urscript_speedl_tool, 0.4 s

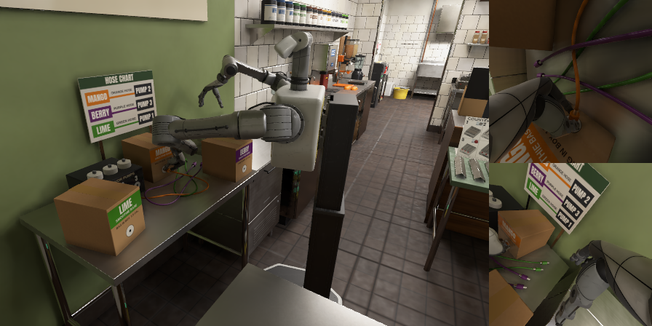R -182 367 1609, 0 100 0, -96 0 28, 104, tips 9 -10 133, 25 112 135, 7 113 135, -11 113 131. L -391 655 1377, -74 67 11, -55 -50 -67, 6, tips 16 -34 135, 17 -64 136, 7 -49 68, -11 -46 60. Base. Camera 709, 1 41 91, 100 -2 0

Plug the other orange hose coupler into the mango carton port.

speedl(in_tool([0.000, 0.000, 0.000, 0.00, 0.00, 0.00]), a=5) # right
rq_move(0) # right
set_thumb([0.000, 0.000, 0.000]) # right
set_index([0.000, 0.000, 0.000]) # right
set_middle([0.000, 0.000, 0.000]) # right
set_ring([0.000, 0.000, 0.000]) # right
speedl(in_tool([0.008, -0.004, -0.008, 0.00, 0.00, 0.00]), a=5) # left
rq_move(255) # left
set_thumb([-0.003, 0.004, 0.001]) # left
set_index([-0.003, -0.006, 0.003]) # left
set_middle([0.000, 0.000, 0.000]) # left
set_ring([0.000, 0.000, 0.000]) # left
set_base([0.000, 0.000, 0.000])
